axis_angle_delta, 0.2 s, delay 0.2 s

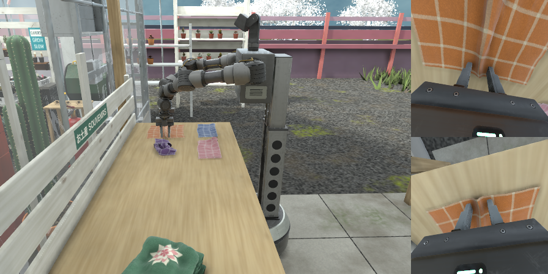R 597 -227 813, 0 0 -100, -100 -6 0, 34. L 582 -4 813, 0 0 -100, -100 -7 0, 34. Base. Camera 304 1778 1486, 1 -93 -36, -100 -1 0

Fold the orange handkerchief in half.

right position: 0.0 0.0 -0.4; rotation: 0.95 0.04 -0.31 0.2; gripper: 2.9
left position: 0.1 0.0 -0.4; gripper: 2.7
base: 0.0 0.0 0.0
